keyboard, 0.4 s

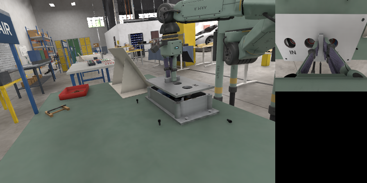R 129 158 638, 0 100 0, -33 0 94, 14. Base. Camera 1139, -4 30 95, 99 12 0

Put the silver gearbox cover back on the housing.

> f9 w2 x13
